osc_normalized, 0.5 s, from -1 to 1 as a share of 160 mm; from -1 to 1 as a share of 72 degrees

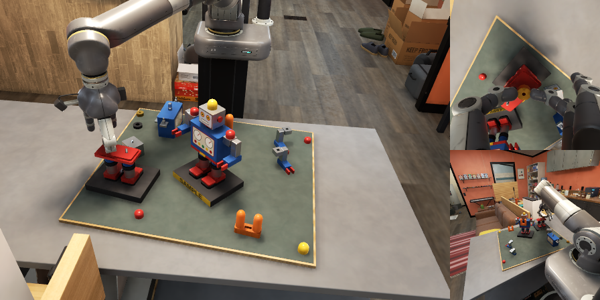R 711 -278 155, 0 1 -100, -89 -45 0, 21, tips 0 -25 158, 30 97 176, 0 19 160, -30 94 176. Base. Camera 1499 43 752, -80 -1 -60, -4 100 5

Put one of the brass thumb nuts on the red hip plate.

[0.003, 0.002, -0.072, 0.000, 0.000, 0.000, 0.93, 0.000, 0.000, 0.000, 0.000, 0.000, 0.000, 0.000, 0.000, 0.000, 0.000, 0.000, 0.000, 0.000, 0.000, 0.000]
